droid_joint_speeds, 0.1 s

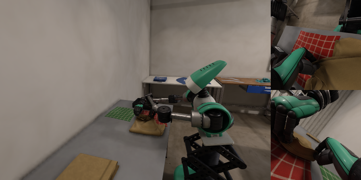R joints 68 46 -53 65 141 -71 -87, 604 -166 55, 8 64 -77, 10 76 64, 0, tips 14 45 121, 16 59 126, 4 58 125, -12 52 122, -28 54 109. L joints 98 -7 -83 63 97 -86 -62, 473 -155 56, 23 25 -94, 62 70 34, 0, tips 17 -42 123, 16 -58 126, 4 -54 125, -13 -49 122, -28 -51 109. Torso joints 163. Base. Camera 380 1020 681, 20 -94 -29, -98 -20 -1

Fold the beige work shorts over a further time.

[-0.10, 0.01, 0.07, -0.04, 0.11, -0.05, -0.12, 1.00, 0.000, 0.000, 0.000, 0.000, 0.000, 0.000, 0.000, 0.000, 0.000, 0.000, 0.000, 0.000, 0.000, 0.000, 0.000, 0.02, -0.07, -0.06, -0.04, -0.02, -0.06, -0.12, 1.00, 0.000, 0.000, 0.000, 0.000, 0.000, 0.000, 0.000, 0.000, 0.000, 0.000, 0.000, 0.000, 0.000, 0.000, 0.000, 0.001, 0.000, 0.000, 0.00]
